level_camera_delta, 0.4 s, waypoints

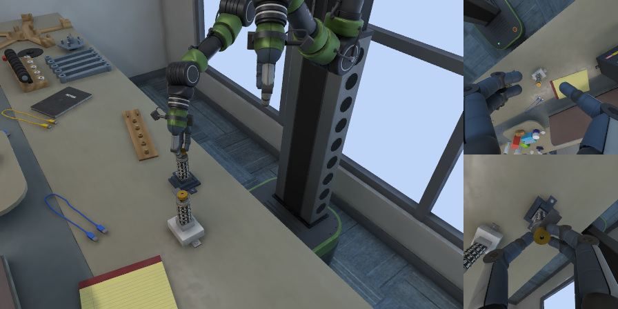R -149 709 894, 0 100 0, 21 0 98, 19, tips 0 -18 145, 12 17 146, -12 18 146. L 75 390 682, 0 100 0, -6 0 -100, 55, tips 0 37 134, 12 -35 135, -12 -36 135. Base. Camera 848, 1 63 78, 100 -1 0

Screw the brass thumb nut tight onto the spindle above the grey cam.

R501498500500462500499t500499500i500501500m500501500 L500500500500501499501t500500500i500500500m500500500 B500500500
